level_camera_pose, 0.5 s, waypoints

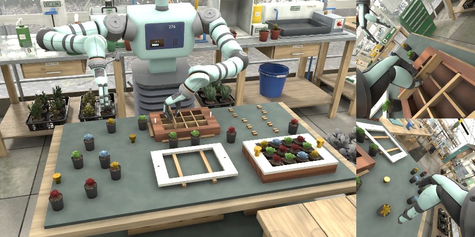R -277 524 1085, 0 100 0, 21 0 -98, 81, tips 13 -10 103, 18 89 104, 3 90 105. L -28 630 1138, -3 100 2, 99 3 13, 1, tips 13 -31 104, 17 -45 105, 4 -44 105. Base. Camera 699, 0 49 87, 100 0 0
R431631521500600500521500402081t500500500i500500500m500500500 L493658535497600502599503513001t500500500i500500500m500500500 B500500500

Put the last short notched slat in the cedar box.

L493659534498600499599503512000t501491497i500506498m500504498
